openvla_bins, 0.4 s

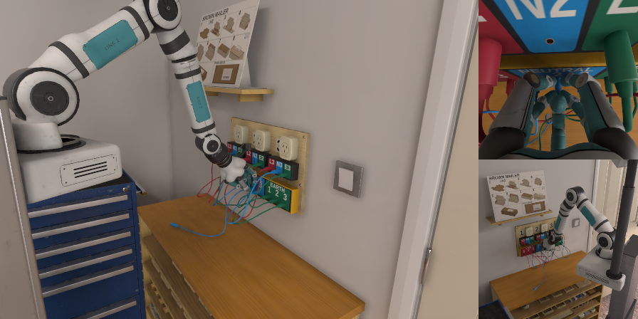R 35 99 1130, 55 61 57, -21 76 -61, 20, tips 0 -18 147, 17 -5 147, 0 14 145, 12 -17 93, -14 5 144. Camera 593, 2 -97 -26

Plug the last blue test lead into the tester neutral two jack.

121 131 124 128 128 128 3 128 128 128 128 128 128 128 128 128 128 128 128 128 128 128
